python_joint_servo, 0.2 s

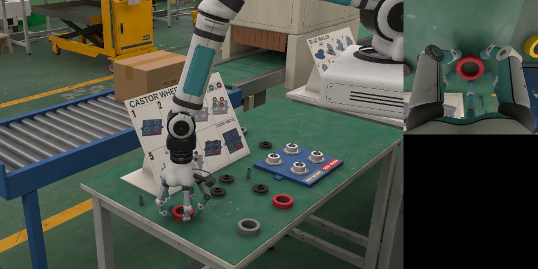R joints -29 66 97 0 17 7, 491 244 22, 0 0 -100, 93 37 0, 69, tips 0 -43 147, 40 -13 146, 25 35 147, -25 35 147, -40 -13 147. Torso joints 876. Base. Camera -46 1240 722, 40 -83 -39, -90 -44 1
arm.servo_j([-0.513, 1.155, 1.690, 0.007, 0.297, 0.124])
arm.gripper.move(0.069)
arm.move_thumb(0.000, -0.043, 0.147)
arm.move_index(0.040, -0.013, 0.146)
arm.move_middle(0.025, 0.035, 0.147)
arm.move_ring(-0.025, 0.035, 0.147)
arm.move_little(-0.040, -0.013, 0.147)
torso.move(0.876)
base.move(0.000, 0.000, 0.000)

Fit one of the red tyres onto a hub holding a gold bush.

arm.servo_j([-0.514, 1.163, 1.687, 0.007, 0.290, 0.124])
arm.move_little(-0.040, -0.014, 0.147)
